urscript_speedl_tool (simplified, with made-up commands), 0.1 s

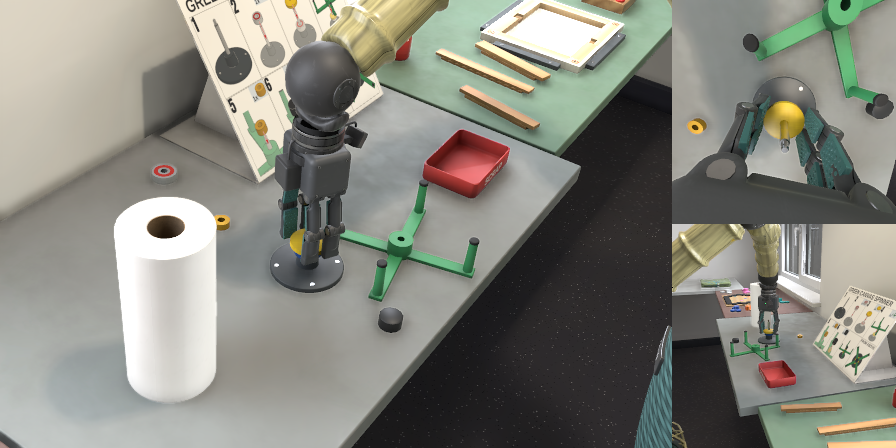R 28 723 894, 0 100 -1, 49 -1 -87, 47. Camera 779, 5 62 79, 100 -9 0

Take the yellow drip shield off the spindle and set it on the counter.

speedl(in_tool([0.000, 0.000, -0.120, -0.02, -0.01, -0.01]), a=5)
rq_move(160)
